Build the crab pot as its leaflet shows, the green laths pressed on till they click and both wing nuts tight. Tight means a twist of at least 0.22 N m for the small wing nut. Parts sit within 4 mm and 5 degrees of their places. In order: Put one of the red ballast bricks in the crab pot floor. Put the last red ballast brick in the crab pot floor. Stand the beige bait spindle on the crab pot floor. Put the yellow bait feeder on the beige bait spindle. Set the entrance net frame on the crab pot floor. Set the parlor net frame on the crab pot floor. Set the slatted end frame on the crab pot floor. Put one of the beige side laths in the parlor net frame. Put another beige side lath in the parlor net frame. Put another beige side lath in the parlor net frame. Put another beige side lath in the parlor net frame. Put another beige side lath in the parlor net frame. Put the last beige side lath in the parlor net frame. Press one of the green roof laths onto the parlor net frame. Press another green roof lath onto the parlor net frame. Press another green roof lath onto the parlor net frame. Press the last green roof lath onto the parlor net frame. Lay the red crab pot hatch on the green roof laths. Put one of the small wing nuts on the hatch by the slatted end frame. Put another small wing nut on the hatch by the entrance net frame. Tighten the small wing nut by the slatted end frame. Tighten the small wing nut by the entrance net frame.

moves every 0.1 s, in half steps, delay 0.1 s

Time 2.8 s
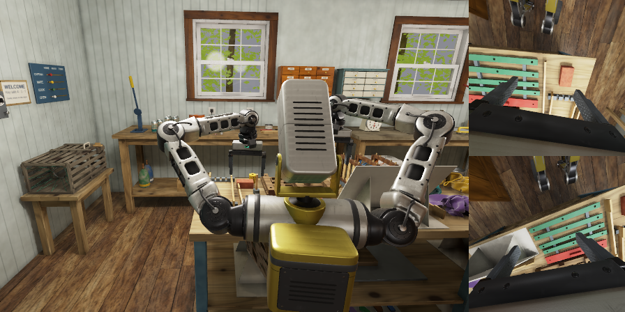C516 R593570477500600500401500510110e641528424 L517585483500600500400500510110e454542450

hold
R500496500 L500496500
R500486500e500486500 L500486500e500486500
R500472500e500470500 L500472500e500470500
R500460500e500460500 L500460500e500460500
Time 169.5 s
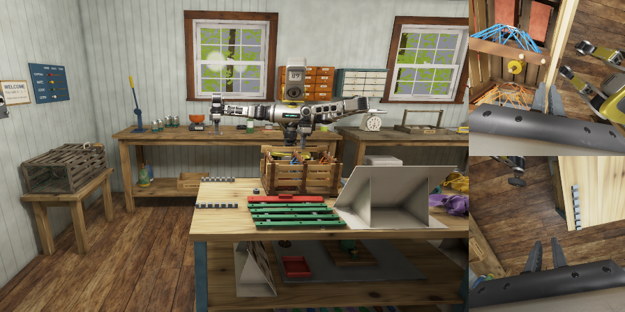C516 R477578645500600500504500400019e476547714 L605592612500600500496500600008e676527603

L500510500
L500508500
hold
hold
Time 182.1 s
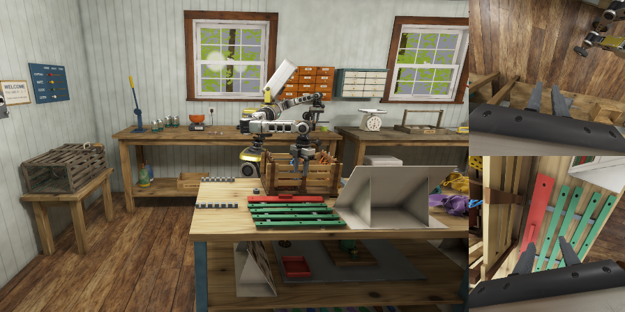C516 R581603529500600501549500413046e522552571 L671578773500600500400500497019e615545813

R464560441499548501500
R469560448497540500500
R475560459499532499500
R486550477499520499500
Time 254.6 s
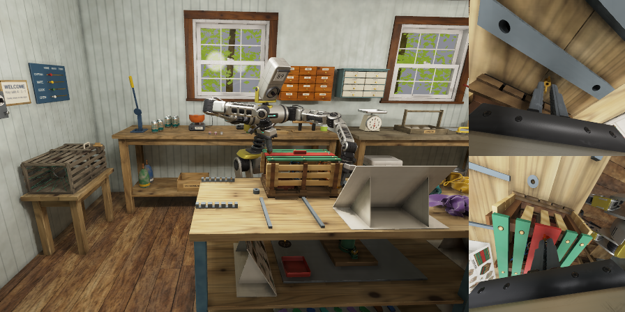C516 R553588584523596514447500585003e473532601 L655638588484598494539500408014e664556658

L500506500
hold
L500500500500500500486
hold
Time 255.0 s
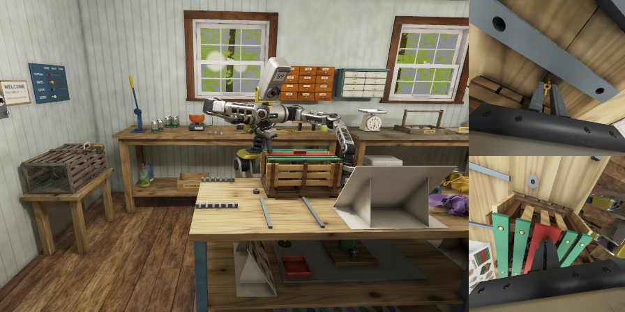C516 R553588584523596514447501585003e473532601 L655640588484598493539500408014e663557658

hold
hold
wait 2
L500480500
L500458500e506466505
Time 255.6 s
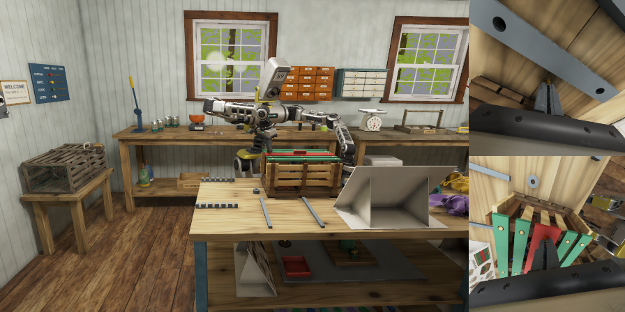C516 R553588584523596514447500585003e473532601 L655640588484598494539500408003e663557658

L501430499
L501406499
L499384499
L497372500
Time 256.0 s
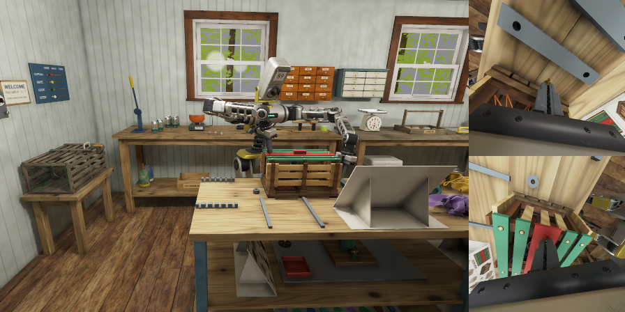C516 R553588584523596514447500585003e473531601 L655622588484598493539500408003e665548660

L492370500500504500500
L480374498500510500500
L460386496500518500500
L440400494501526501500
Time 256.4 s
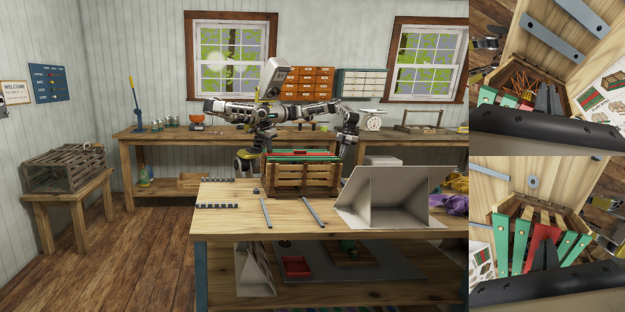C516 R553588584523596514447501585003e473531601 L652594588483598493534499406003e666534663

L427428494503532500500
L423454493500534500500
L436484493500528500500
L455506497500520500500
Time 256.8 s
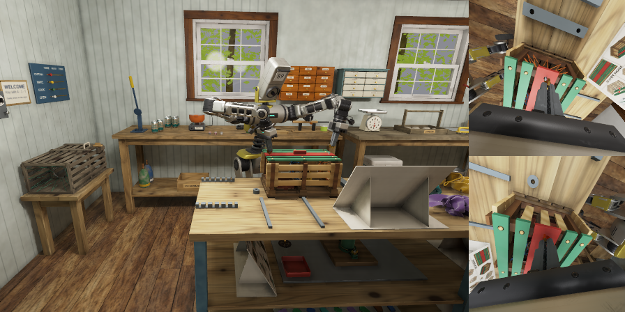C516 R553588584523596514447501585003e473531601 L636580587483598498511500401003e659527659

L477520498
L493522499499504501500
L500514500
L503504500500500500500
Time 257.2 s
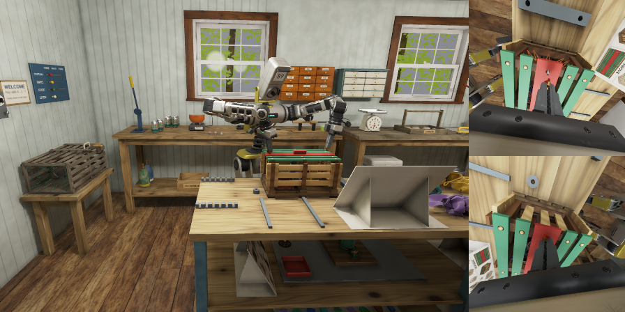C516 R553588584523596514447500585003e473531601 L632584587482598499504500400003e658528657

hold
L500500500
hold
L503502500
L510504501
L511504502
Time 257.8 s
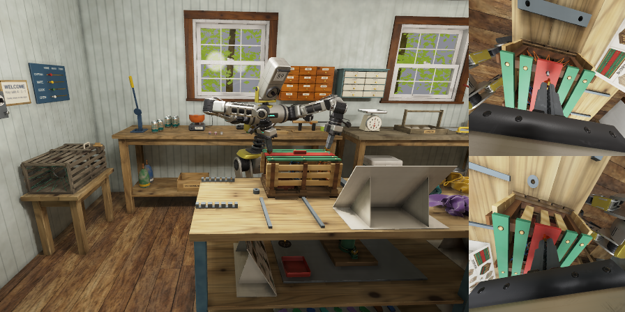C516 R553588584523596514447501585003e473531601 L632584587482598499504500400003e658528657

L511504502
L511504502
L507506501
L503508500
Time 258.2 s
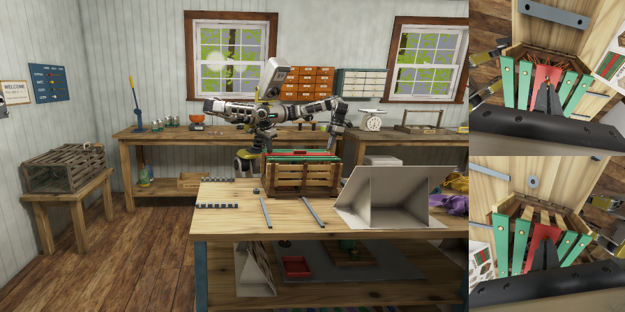C516 R553588584523596514447501585003e473531601 L635585587482598499504500400003e659529658

L500512500
L500512500
L500510500
L500510500
